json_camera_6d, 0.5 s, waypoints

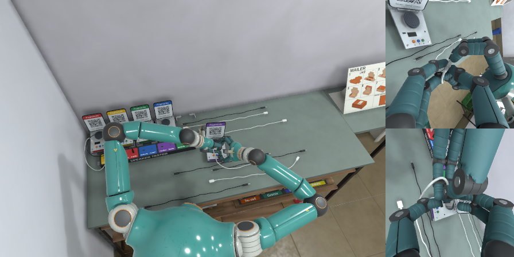R 131 96 1349, -61 -11 78, 10 -99 -6, 25, tips 0 -22 130, 12 21 131, -12 20 131. L 123 101 1330, 63 28 72, 77 -18 -61, 0, tips 0 5 144, 12 -11 147, -12 -1 145. Base. Camera 1388, -1 -59 -80
{"right": {"position": [0.131, 0.096, 1.349], "rotation": [-0.783, -0.039, -0.621, 0.100, -0.993, -0.064], "gripper": 0.025, "thumb": [0.000, -0.022, 0.130], "index": [0.012, 0.021, 0.131], "middle": [-0.012, 0.020, 0.131]}, "left": {"position": [0.123, 0.101, 1.330], "rotation": [0.040, -0.943, 0.330, 0.773, -0.180, -0.608], "gripper": 0.000, "thumb": [0.000, 0.005, 0.144], "index": [0.012, -0.011, 0.147], "middle": [-0.012, -0.001, 0.145]}, "base": [0.000, 0.000, 0.000]}

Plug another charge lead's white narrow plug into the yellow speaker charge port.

{"right": {"position": [0.132, 0.097, 1.349], "rotation": [-0.782, -0.040, -0.622, 0.101, -0.993, -0.064], "gripper": 0.026, "thumb": [0.000, -0.022, 0.130], "index": [0.012, 0.021, 0.130], "middle": [-0.012, 0.021, 0.131]}, "left": {"position": [0.124, 0.101, 1.330], "rotation": [0.041, -0.943, 0.330, 0.774, -0.179, -0.607], "gripper": 0.001, "thumb": [0.000, -0.007, 0.138], "index": [0.012, 0.002, 0.142], "middle": [-0.012, 0.004, 0.142]}, "base": [0.003, -0.041, 0.000]}
